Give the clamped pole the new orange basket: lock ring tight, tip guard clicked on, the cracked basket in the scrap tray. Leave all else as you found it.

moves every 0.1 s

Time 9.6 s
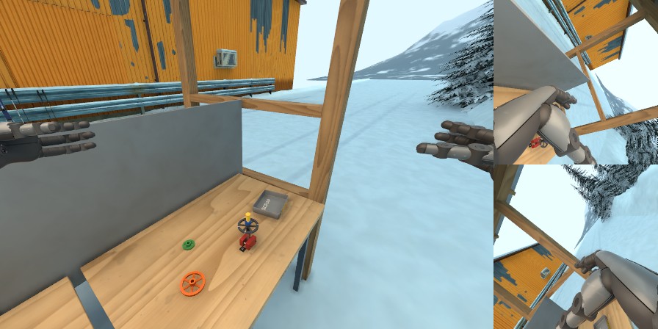C526 R580526328440497580580494560096t517487622i529606623m506607625r482607621e616599225 L412525343593490537533470410096t517513622i529394623m506393625r482393621e378590241 E497526

B503500516
B503500515
B503500514
B503500514
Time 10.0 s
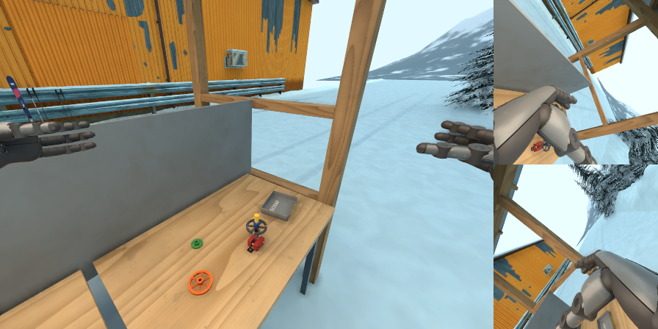C526 R580526328440496580580494560096t517487622i529606623m506607625r482607621e616599225 L412524343593490537533470410096t517513622i529394623m506393625r482393621e378590241 E497526

B502500513
B502500512
B502500510
B502500508
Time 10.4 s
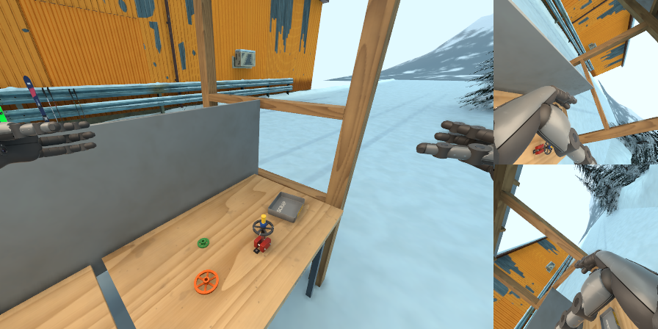C526 R580526328440497580580494560096t517487622i529606623m506607625r482607621e616599226 L412524343593490537533470410096t517513622i529394623m506393625r482393621e378590241 E497526

B501500507
B501500506
B501500505
hold
